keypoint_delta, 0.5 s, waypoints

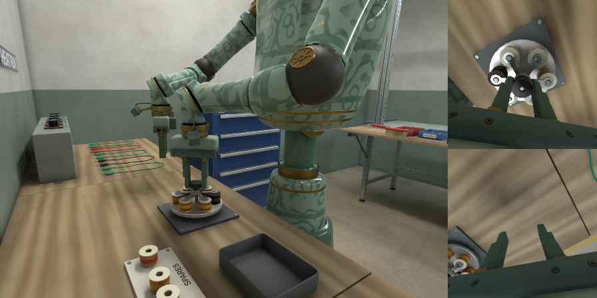R -198 208 830, -1 100 -1, -16 0 99, 50. L -69 237 621, 0 100 0, -99 0 14, 32. Base. Camera 320, 0 23 97, 100 -1 0

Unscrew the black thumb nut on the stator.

R500500500 L500497501538500475458501524 B500500500
